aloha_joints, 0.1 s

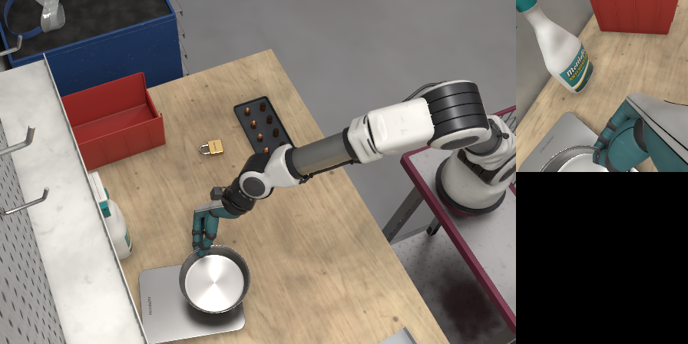R joints -13 33 -30 99 49 24 51, 974 -164 91, 53 56 -64, 21 -81 -54, 0, tips 14 39 123, 18 51 125, 4 53 125, -12 49 121. Camera 1106 343 1300, -23 -45 -86, -91 41 3
[-0.227, 0.579, -0.520, 1.734, 0.852, 0.414, 0.882, 0.00, 0.014, 0.039, 0.123, 0.018, 0.051, 0.125, 0.004, 0.053, 0.125, -0.012, 0.049, 0.121]

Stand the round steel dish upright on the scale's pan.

[-0.319, 0.680, -0.642, 1.629, 0.823, 0.445, 1.115, 0.00, 0.021, 0.068, 0.109, 0.020, 0.034, 0.116, 0.005, 0.044, 0.120, -0.011, 0.045, 0.119]
